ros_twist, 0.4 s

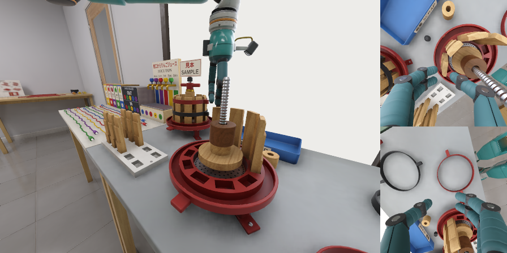R 387 -144 214, 0 0 -100, -82 57 0, 44, tips 0 -31 145, 12 30 146, -12 30 147. L 531 134 208, 4 2 -100, -91 -42 -5, 23, tips 0 21 145, 12 -19 146, -12 -20 146. Base. Head 27 20. Camera 191 42 253, 84 43 -34, 45 -89 0

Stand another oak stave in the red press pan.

right_twist: {linear: {x: 0.000, y: 0.000, z: 0.000}, angular: {x: 0.00, y: 0.00, z: 0.00}}
right_gripper: {position: 0.045}
right_thumb: {thumb_x: 0.000, thumb_y: 0.000, thumb_z: 0.000}
right_index: {index_x: 0.000, index_y: 0.000, index_z: 0.000}
right_middle: {middle_x: 0.000, middle_y: 0.000, middle_z: 0.000}
left_twist: {linear: {x: -0.019, y: 0.187, z: 0.005}, angular: {x: -0.01, y: 0.01, z: 1.64}}
left_gripper: {position: 0.024}
left_thumb: {thumb_x: 0.000, thumb_y: 0.000, thumb_z: 0.000}
left_index: {index_x: 0.000, index_y: 0.000, index_z: 0.000}
left_middle: {middle_x: 0.000, middle_y: 0.000, middle_z: 0.000}
cmd_vel: {linear: {x: 0.000, y: 0.000}, angular: {z: 0.000}}
head: {pan: 0.00, tilt: 0.00}
